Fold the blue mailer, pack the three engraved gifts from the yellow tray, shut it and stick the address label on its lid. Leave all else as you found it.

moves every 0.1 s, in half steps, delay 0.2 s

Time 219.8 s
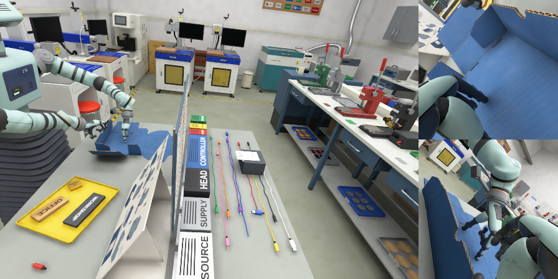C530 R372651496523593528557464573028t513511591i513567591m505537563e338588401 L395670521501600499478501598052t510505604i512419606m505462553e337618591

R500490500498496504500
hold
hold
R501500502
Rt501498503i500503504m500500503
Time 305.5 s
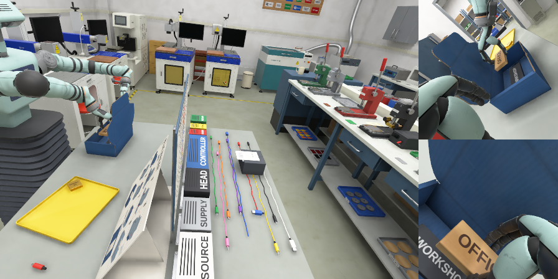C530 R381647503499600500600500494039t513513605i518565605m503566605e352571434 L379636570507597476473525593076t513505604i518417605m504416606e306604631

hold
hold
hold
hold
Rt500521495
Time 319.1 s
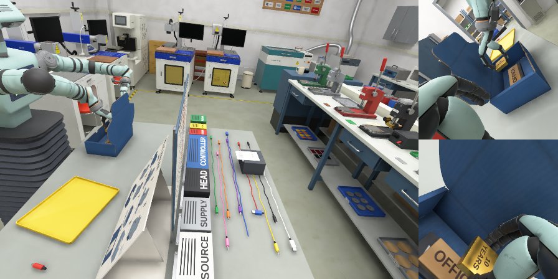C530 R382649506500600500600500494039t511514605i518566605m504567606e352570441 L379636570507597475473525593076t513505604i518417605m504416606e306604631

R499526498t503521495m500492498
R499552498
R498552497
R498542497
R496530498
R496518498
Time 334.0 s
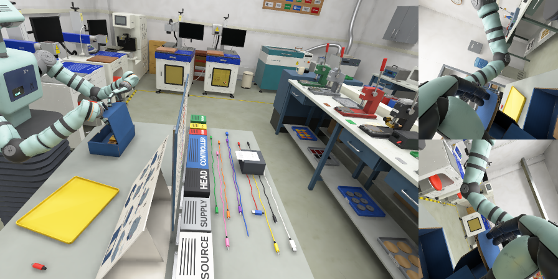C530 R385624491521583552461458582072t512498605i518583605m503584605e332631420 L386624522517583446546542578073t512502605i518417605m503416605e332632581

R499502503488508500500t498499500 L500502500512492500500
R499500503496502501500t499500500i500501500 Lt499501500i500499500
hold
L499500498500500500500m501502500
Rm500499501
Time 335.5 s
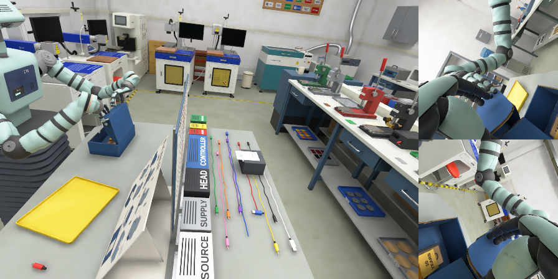C530 R385626490523590536467472590077t512495605i517583605m503586605e334627418 L389623524511582444531550581075t513505605i518417606m504417605e332632582

R498500497 L514494503492474524500
R498498497 L514494503493476526500t498498500
R498498497500498500500 L514496503497476528500t498498499
R499500496m500494501 L515498505501478528500
R499500496498498501500 L514500503506482527500
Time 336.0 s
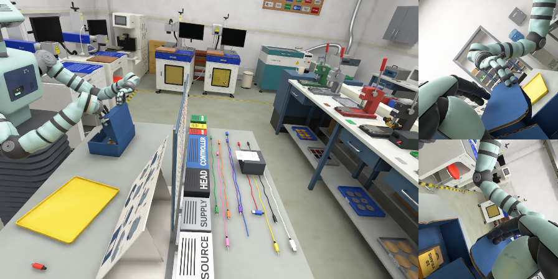C530 R385625489523590537466472590076t513496604i517584605m504585605e334626417 L393622524504580441497560580076t513505605i518417606m504416605e330634582

R498500497 L511502498513486523500
R498500497501498502500t500501501 L507504496524494518500t500500501
R499500496m501494500 L504506492533502514500
R499498496 L503506491535504513500
R499498496 L502506492535504510500
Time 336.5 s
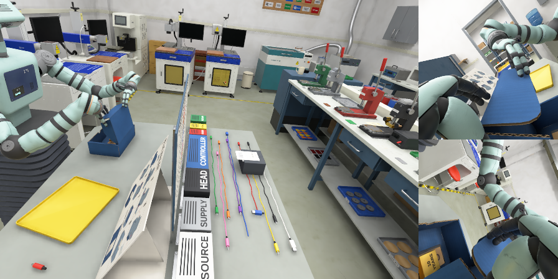C530 R385625489521590538464471589075t512496604i517584605m503584606e334626417 L396623525493586450472547584075t512504604i518417606m504416605e333629584

R499500496498498501500t500501500m500495500 L498508494537506502500t501499500
R498502497498502497500 L495506496529508497500
R497504499496514486500 L495502496516506499500t501500500e511488488
R498506501490522478500
R498508504488524474500t500500499m499495500e481528503
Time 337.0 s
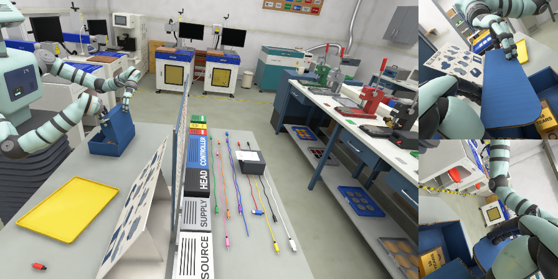C530 R385625488522590537464472589075t513496605i517584605m504583605e333626416 L396626524486597480474516595076t512504604i517416605m504416605e340618584

R499510506487522473500m498496500
R501508504487522473500t500499500
R501508504486520471500t500499500m498497501
R502508503487520470500m498498501 L497498499
R503508505487520470500m498499501 Li502502500
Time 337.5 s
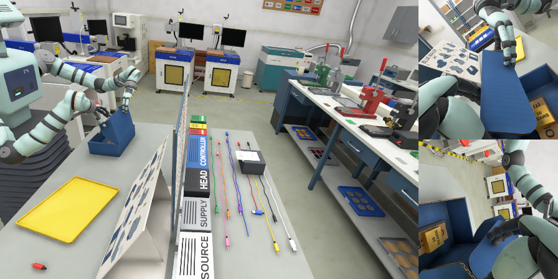C530 R385628488549585521479488597074t513495604i517583605m505581605e328633416 L396626524486597483475513596077t512505604i517415605m504416605e340618583

R503506505489520472500e481530522
R503506505489520472500m498500501 Li503503501
R505506504490522471500
R505506504490522471500m499501500
R505504504490522471500m499501500
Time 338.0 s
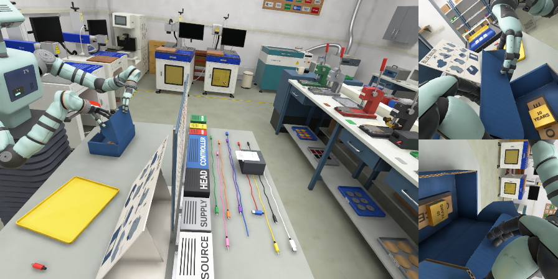C530 R387630488572569501496504600075t513494604i517583605m503581605e323640420 L397626524486597483475513596077t512505604i517415605m504416605e340618583

R504504502492518474500t500501501m499501500
R503500501496510486500m499501500 Li503504501
Rt500502501m499501500
R500498500
Rt501502500
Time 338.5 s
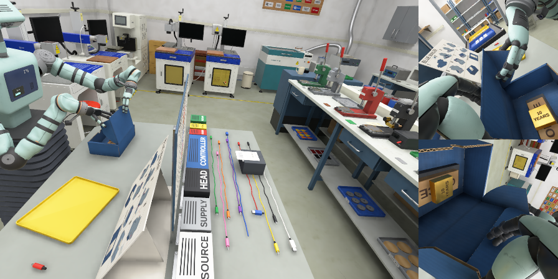C530 R389630488585551483513510599077t512494604i517583605m503583605e317646425 L396626524486597483475513596077t512505604i517415605m504416605e340618583

Rt501502500m499501500
Li502504501
hold
hold
Rt500499499
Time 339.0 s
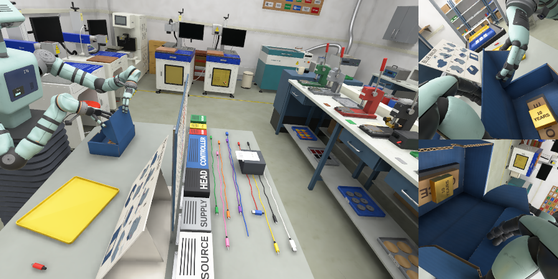C530 R389630488585550483513510599074t513496605i517583605m504583605e317646425 L397626524486597483475513596077t513505604i518416605m504416605e340618583

Rm498502500
hold
Rt500499500
hold
Li501504501
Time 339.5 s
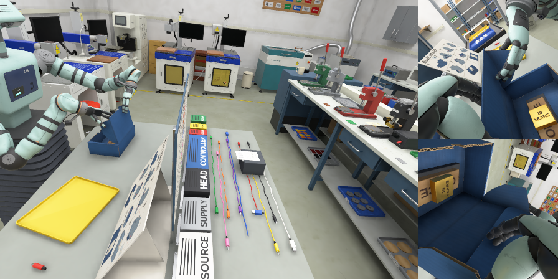C530 R389630488585550483513510599075t513495604i517583605m503583605e317646425 L397626524486597483475513596076t513505604i518416605m504416605e340618583

R500494500503494512500
R499490498507486524500m499502501
R499488498508482531500t499501501
R499488498510480534500
R499488498512480533500e528470489
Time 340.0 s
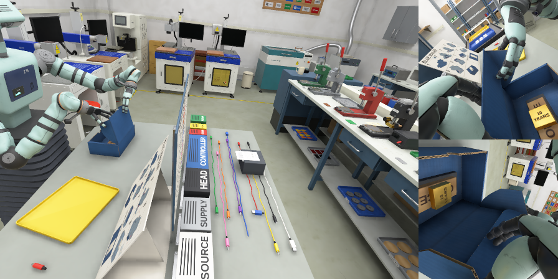C530 R388630488579560491505508599076t513494604i517583605m503584606e320644423 L397626524486597483475513596076t513505604i518416605m504416605e340618583

R498488497512482533500e525472491
R498488497512482533500t500501500
R498488497513480530500m500500499 Li501504500
R496486498515480531500m500499499
R497486499515480531500 Li501503500
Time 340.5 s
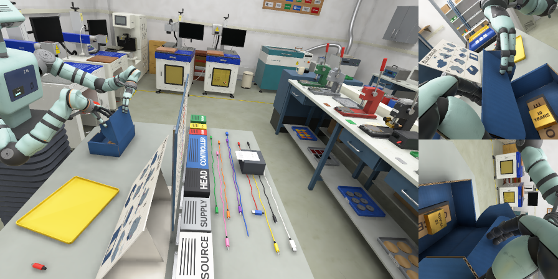C530 R387628488557581511486496599077t513495605i517583605m503586606e327636419 L397626524486597483475513596076t513505604i518417605m504416605e340618583

R497486499515482531500m499498500
R496488501514482529500 L494498502
R483496504507482514500m499498500 L482500498498500497500i501502501
R467510505498482497500m500498500 L468504492496500493500
R461516506495488482500e481526503 L462508494494498487500
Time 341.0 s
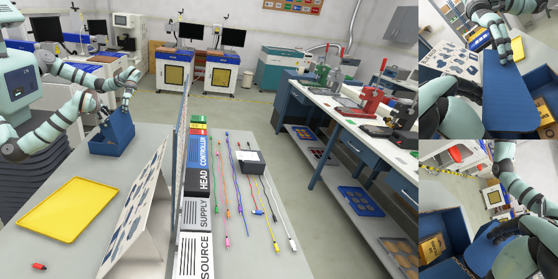C530 R386627489531590531472478593078t513494604i517583605m503585605e332629417 L396627524486597482475514596076t513506604i518418605m504416605e340618583

R466518506497492473500t499503500e471538507 L462510496494498480500i501500500
R467522505496494469500e463542505 L463512498494500473500t501497501i501499500
R468524502496496464500e456546505 L463516498495502467500i501498500
R469528501495496463500t498504501e448548508 L463520498497504466500t502496501
R471532500495496463500e444548510 L463522498496504464500i501498500
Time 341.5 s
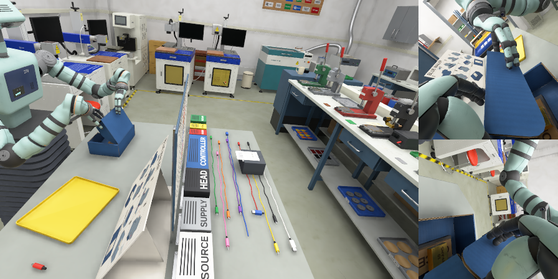C530 R378632490547583530460490591077t514493604i517583605m503583605e325636417 L387630523505597477477523594077t512507604i518419606m504416605e332630587

R477532501493496464500m501499501e442546514 L466522499497504463500t502495501i502498500
R478532503491498465500t497504501e443544519 L467524498500506464500
R481536503491500468500e438542522 L472526497502506463500
R483538504492502469500 L473528496503506465500t501497501
R491522501494502480500t496503500 L483518497502506477500i502499499
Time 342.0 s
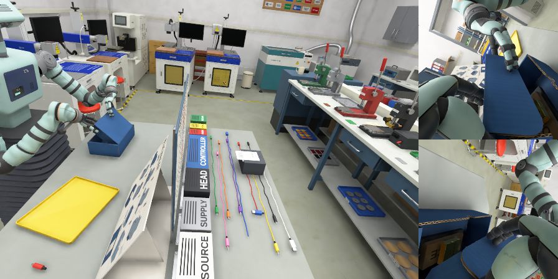C530 R372641490572564527458510590076t514495605i517583605m504584605e310649420 L380636523537589474490531594077t514505604i517416606m504416605e316645586

R498506501497500492500 Lt499496501i503499499
R501500502m499498500 L498500497502502499500
Rm499498500 Lt498495501
R500500500t495504500 L498500497
R497506499501504497500m499497500 L492506496498500494500t498495501
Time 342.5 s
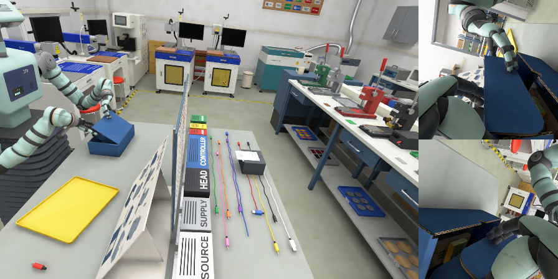C530 R370645490579556525460517590076t514495604i517583605m504584605e300655423 L377639523548584474497532595078t514506604i517416605m504416605e307652584

R494514499501506494500m499497501 L488514496494498487500
R493516500507504493500 L483520497498498482500i504501500e452528474
R493514500513502491500 L483522497503502476500t499495501e449526474
R492512498521496491500 L485524495506504472500t500495501i503501501e449522481
R492510498524492493500t498503501 L487524494507502471500e455516496
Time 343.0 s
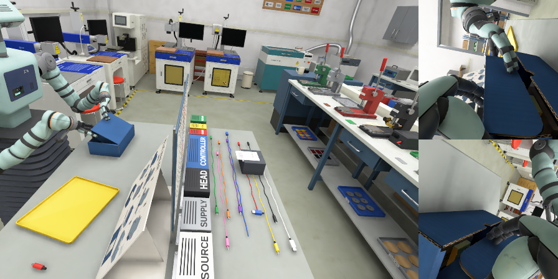C530 R369649490582552525463515591076t511495604i517583605m504585605e294657425 L375643523557578473499534594077t512505604i518415604m504416605e300656581

R493504497517494496500m499497500 L491516497505502482500t500495501i503502501e473508503
Li504503501e492500503
R500496500502500499500
Rt498503501m499499500
Li504504501
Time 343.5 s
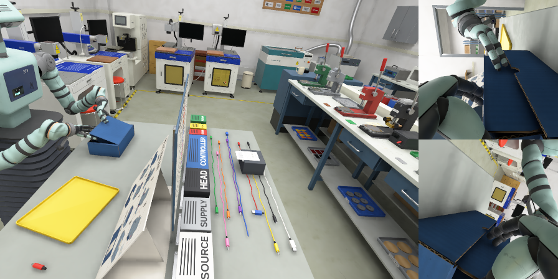C530 R368651490582545535459504591075t512495605i517583605m503583606e285659425 L374646523568568474505532595077t513504605i517415605m504416605e290659580

R499496498 L499502498504502499500
R492492491 L497506502515508497500
R481484479t497504500m500499500 L494510509527516497500i504505501
R476472463 L494510506534516497500
R474464453m501500500e488488460 L496510501537512495500t499498500
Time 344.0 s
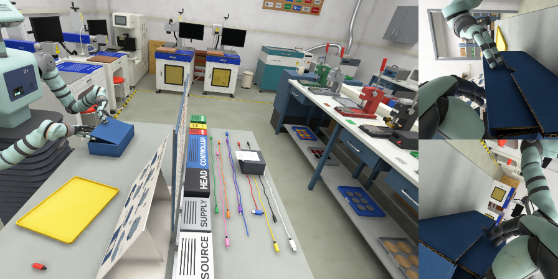C530 R367650488582545535459504591075t513496605i517583605m503583605e285659424 L374647523568569475509525596076t513504605i518415605m504416605e291659581

R476462449t501498499m501501500 L495516496537508495500t500501500i501503501
R476462446t502497500 L492520496534504497500t500503499e521492498
R476462442t502497500 L494512499522502500500t500504499i500502501
R475464437501502502500 L498500501i500501500
R481472443509508506500 L501478509499498503500i501500500
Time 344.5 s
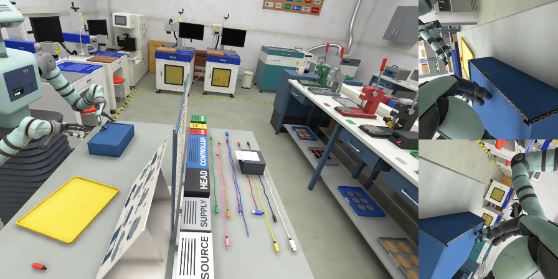C530 R360640475582545535459504591074t512496605i517583605m504583605e281655412 L372651523570571492517494598073t512503605i519419606m504416605e298655586

R487480451519514514500e461494485 L501454516496496508500
R488482456524518518500 L505450523492492517500i500499500
R487482458524520518500 L508458526487490523500i499498499
R489482457524520518500 L508464526484490527500i498498499
R488484456524520518500 L508466523483488528500e528474517
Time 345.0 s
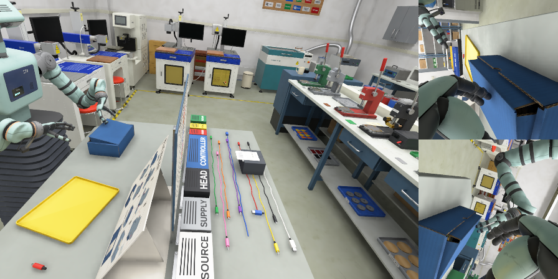C530 R355634460581549532470487595075t512495605i517583605m504583605e271650403 L373643527563577493514499599075t512505604i520418606m504416605e305651589

R486484457524520518500 L508468523484488527500e523476516
R488484460523520516500 L507470524485490524500e520476520
R492488474514512510500 L504480517489494517500
L502492506
hold
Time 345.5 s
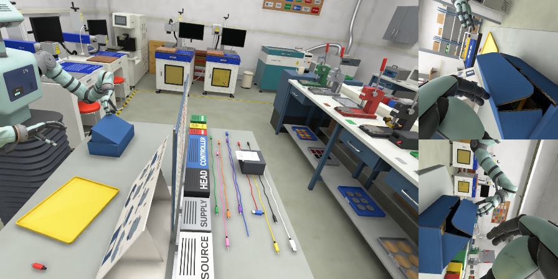C530 R352631448578555529492463592075t512495605i517583605m504583605e260648402 L375636533543589486502515599076t512505604i518416605m504416605e312644595

hold
R504506514503486493500t500501500i500497500m500498500 L502498499
R509516525505474489500t500507500i500492500m500493500 L507500496
R511520528503470491500t500511500i500488500m500488500 L511500495
R513518530503468491500i500488500m500488500 L509500496
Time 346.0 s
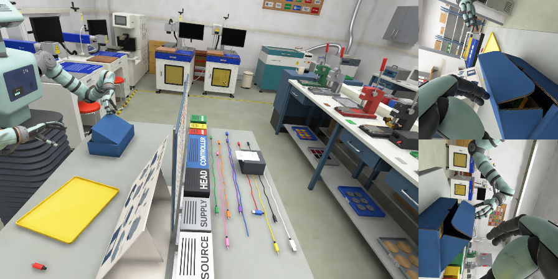C530 R353632450577553536484461591073t512496605i517582605m504582605e261648402 L376636533542590485501516599076t512505604i518416605m504416605e313643595

R513518530503468491500t500509500i500488500m500488500 L509500496
R510518529503468491500t500509500i500489500m500488500 L509498496
R511518528503468491500t500509500i500495500m500495500 L505500497
R513518530503468491500t500509500i500495500m500495500 L503502498
R512518533503468491500t501502499i500496499m500497499 L499502498
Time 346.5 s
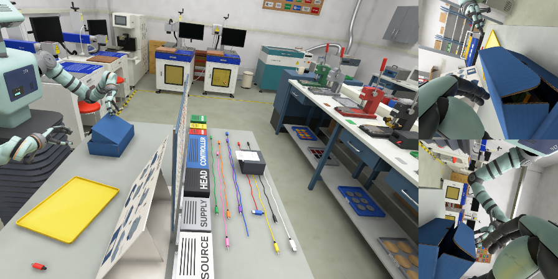C530 R357638460566543562452461578038t512512605i517563605m504563606e275650403 L379637532542590485502516599076t512505604i518416605m504416605e315643593

R511518536504468492500i500498500m500497500 L496502501
R512518540503468491500t500502500i500499500m500499500 L494502502
R511516543503470491500t500510498i500495499m500498499 L494502502
R511516546503470491500t500502500i501500500m499500500 L494502502
R510516544503470491500t500501500 L496502501
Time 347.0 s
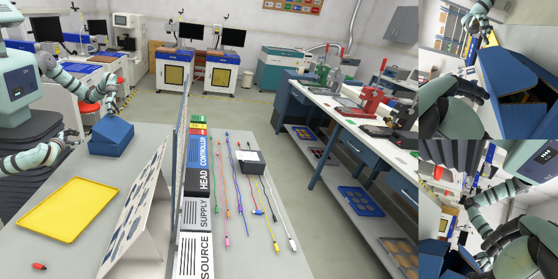C530 R360643469549535580429463560032t513516604i517560605m504561605e287650406 L379638532542590485501516599076t512505604i518416605m504416605e315643593

R506508527501482494500t500497501m500501501
hold
L496498501
R494496499500500500500
R497498499
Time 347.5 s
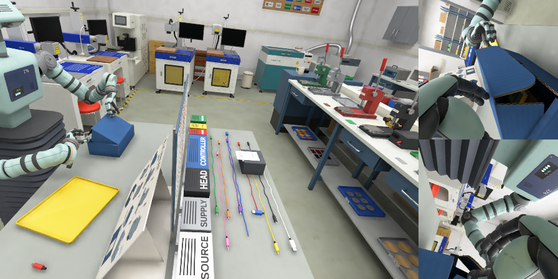C530 R362646477536532588418466546030t513518605i518560605m503561606e298650410 L379639532542590485501516599076t512505604i517416605m504416605e314644593

Li501501501
R498496504
R494496513
R494496523499500503500
R494496528
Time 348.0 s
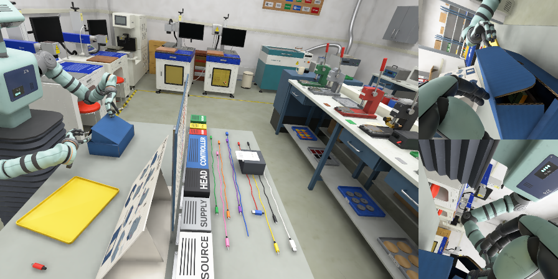C530 R362646477536532588418466546030t513518605i518560605m504561606e298650410 L379639532542590485501516599076t512505604i518416606m504416605e314644593

R497496528
R497496528
R496496527
R489494517499502506500 L496498501
R482492505499502510500 L494500502i501500499
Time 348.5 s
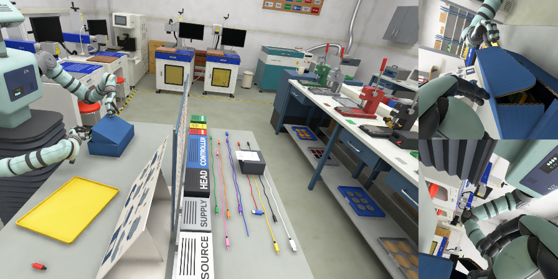C530 R361646485536532588418465546030t513518605i518560605m504561606e299651414 L379639532542590485501516599076t512505604i518416606m504416605e314644593

R478492500500500514500e489504498 L492502503
R478492500500498519500 L491504501
R477490501502500521500 L491506501
R478488500500500522500 L491506501
R479486502500500522500 L491506501
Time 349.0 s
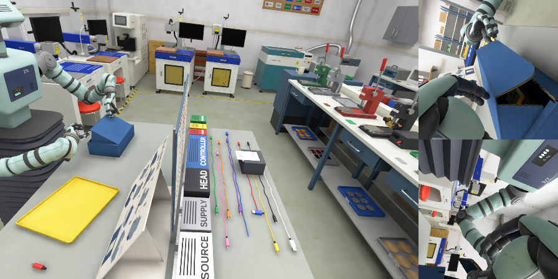C530 R357645486531537588424455546030t513517605i518560605m504561606e297652414 L378640532542590485501516599076t512505604i518416605m504416605e313645593

R481486500500500522500t500502499 L493508500i500501501
R486486500502500521500 L493508500e493508490
R490488499501500516500 L494506499
R494492499501500509500 L497504499i501502501
Rt499503500
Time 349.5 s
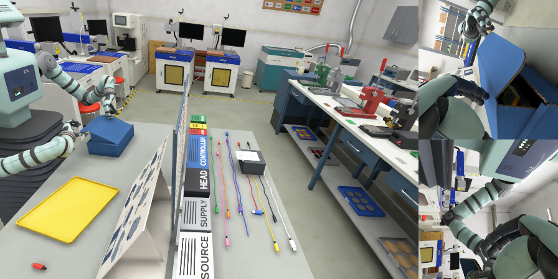C530 R352642486524542588435440546031t513517604i518560605m504561606e295652411 L376642532542589485501516599077t512505604i517416605m504416605e310647593

Li502502500
hold
hold
R498498501499500498500
R501502502499500491500t499502500 L498496501
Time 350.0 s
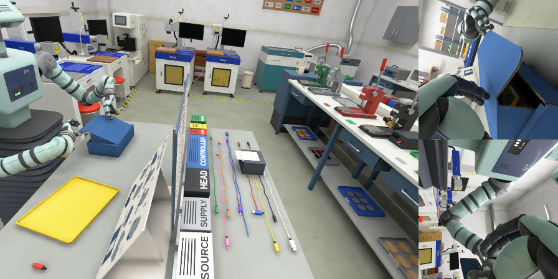C530 R352642486523542588436438546030t513518604i518560605m504561606e294651411 L376643532542589485501516599077t512505604i517416605m504416605e310647592

R506508501500500481500 L501492502i502502501
R512508500499500477500 L506486501
R517504501499500477500 L507482500
R523500502501500476500t499500500 L507480500
R524498496499500477500t500499500 L507482500i500501500
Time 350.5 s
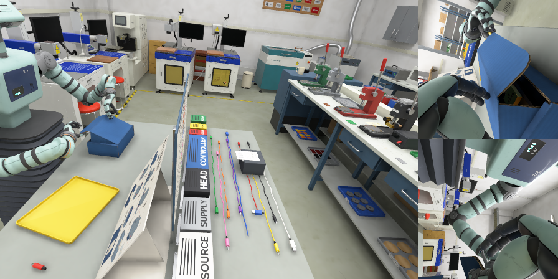C530 R354644486528539588428448546028t513520604i518560605m504561606e295652412 L377641532542590485501516599076t512505604i519417605m504416605e311646593

R513498480498500487500t500498500 L504488499i499500500
R504500462499500496500 Li499499500
R499498455
R499498458
R498498475t501500500
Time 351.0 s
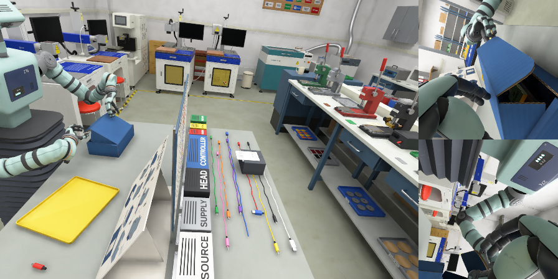C530 R359644480533535588422458546029t512518604i518560605m504561606e297651411 L379638532542590485502516599076t512505604i518417606m504416605e314644593

R497498492
hold
hold
hold
R502496503499500496500t500497500i500503500m500503499
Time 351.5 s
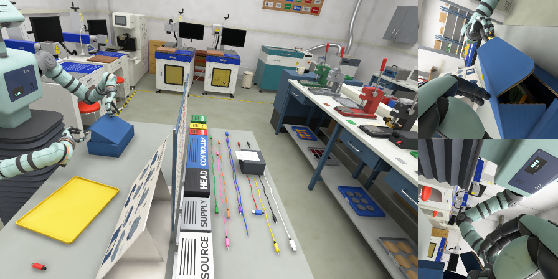C530 R359644476533535588422458546030t513518604i518560605m504561606e296649408 L379638532542590485501516599076t512505604i518417606m504416605e314644593

R506492506500500493500t500492500i500509500m500508499
R506492506500500493500t500486500i500514500m500513500
R506492506502502492500t500483500i500517500m500517500
R506492506502502492500t500484500i499514500m500516500
R506490506501500494500t500489500i499510500
R506490506501500494500
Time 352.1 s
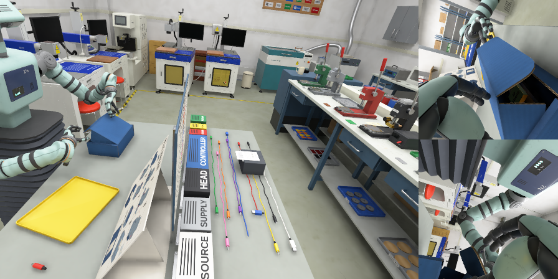C530 R361643477535533588420462546055t513506605i518574605m503573605e298649409 L379638532542590485501516599076t512505604i518417606m504416605e314644593

R507492507502500492500i500502500
R507492507502500492500
R506492506500502493500
R505492504500502493500
R506492506500502493500
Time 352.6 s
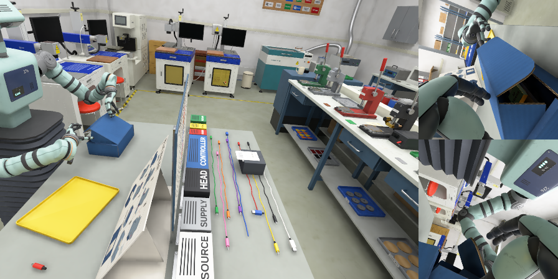C530 R363641479537529588418467546076t513495605i517584605m503584605e300650411 L379638532542590485501516599076t512505604i518417606m504416605e314644593

R505496511490510492500
R501498516480522494500 L498496501
R498498518476526497500
R498500518473526496500 L498496501500502500500
R501502516474526493500
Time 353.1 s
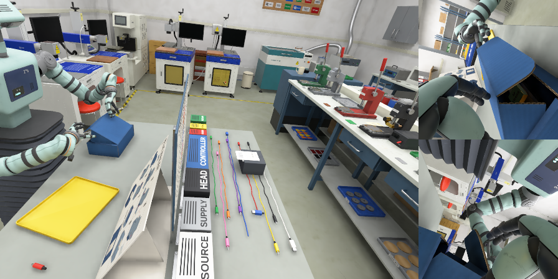C530 R365641481547534582420476556076t513495605i518584605m503584605e299651413 L379638532542590485502516599076t512505604i518417606m504416605e314644593

R503502515474524493500e495508511
R503504512474524493500 L497496499
R502504511474524493500
R502504511476526497500
R505502511477528498500
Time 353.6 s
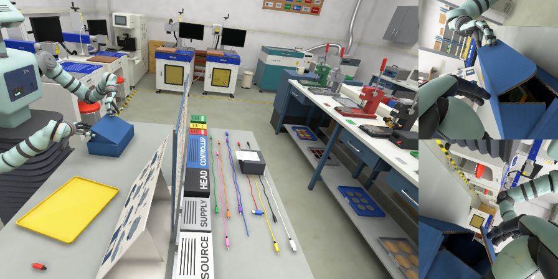C530 R367643484566548557436497577076t513495605i518584605m503584605e297652414 L379638532542590485502516599076t512505604i518417606m504416605e314644593

R506502513476528499500 L500496500500502500500
R506504513478526500500e517502522
R504502507488516500500
R499498503496506501500
Rm500498501
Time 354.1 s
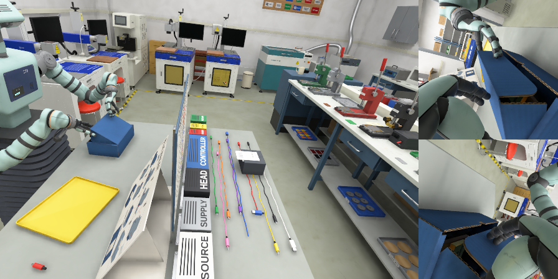C530 R369644486578557527457516589077t513495605i518584605m504585605e300653417 L379638532541590484503516599076t512505604i518417606m504416605e315643593

hold
hold
R500498500
R499502498501500497500 L496500501
R497508495503498493500m500498500 L492506498500498500500
R495512496506500494500 L489510498
